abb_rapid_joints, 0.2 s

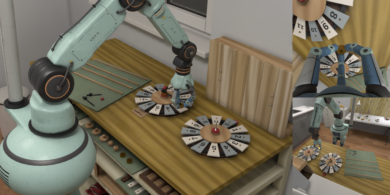R joints 6 41 97 1 37 -138, 523 -50 118, 0 1 -100, -66 75 1, 21, tips 0 -18 146, 16 9 145, -16 10 146. Torso joints 318. Base. Camera -432 -1060 974, 52 68 -51, 79 -61 0
MoveAbsJ [5.5,41.2,97.2,1.3,37.3,-137.8], vmax, fine, tool0;
g_MoveTo 20.6;
Set_thumb [0.0,-17.6,146.1];
Set_index [16.0,9.3,145.5];
Set_middle [-16.1,9.7,145.6];
Set_torso [317.7];
Set_base [0.0,0.0,0.0];

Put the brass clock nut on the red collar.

MoveAbsJ [10.2,43.8,91.1,0.7,40.7,-147.5], vmax, fine, tool0;
g_MoveTo 6.0;
Set_thumb [0.0,-9.3,142.2];
Set_index [7.1,4.2,140.9];
Set_middle [-7.2,3.9,140.8];
Set_base [0.0,0.1,0.0];
